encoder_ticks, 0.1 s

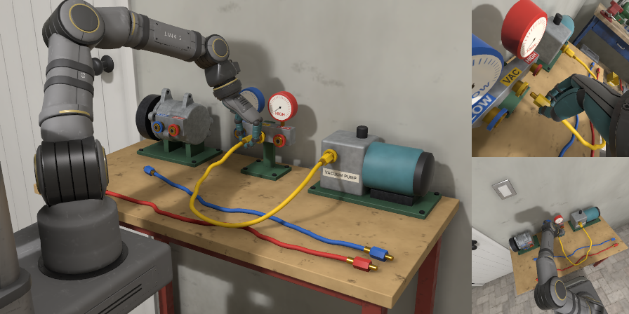R joints -50 36 -62 94 11 57 89, 526 -34 108, 21 24 -95, -6 -96 -26, 10, tips 13 26 105, 16 50 106, 3 47 106. Torso joints 486. Base. Camera -489 -689 513, 78 53 -35, 55 -83 -2
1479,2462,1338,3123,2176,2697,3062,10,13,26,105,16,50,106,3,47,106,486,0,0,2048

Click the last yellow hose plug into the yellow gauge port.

1485,2471,1340,3117,2179,2699,3067,0,13,52,95,16,32,99,4,38,101,486,0,0,2048
